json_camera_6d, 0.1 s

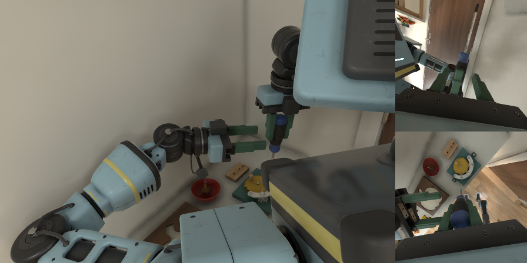R 189 5 701, 0 83 56, 98 -12 18, 29. L 140 14 701, 99 -6 11, -12 -55 83, 54. Base. Camera 695, -9 -82 -56
{"right": {"position": [0.189, 0.005, 0.701], "rotation": [-0.212, -0.544, 0.812, 0.977, -0.119, 0.176], "gripper": 0.029}, "left": {"position": [0.140, 0.014, 0.701], "rotation": [-0.006, 0.834, 0.551, -0.124, -0.548, 0.827], "gripper": 0.054}, "base": [0.000, 0.000, 0.000]}

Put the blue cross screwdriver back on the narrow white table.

{"right": {"position": [0.189, 0.005, 0.701], "rotation": [-0.211, -0.544, 0.812, 0.977, -0.118, 0.175], "gripper": 0.000}, "left": {"position": [0.167, 0.013, 0.703], "rotation": [-0.008, 0.834, 0.552, -0.125, -0.549, 0.827], "gripper": 0.054}, "base": [0.000, 0.000, 0.000]}
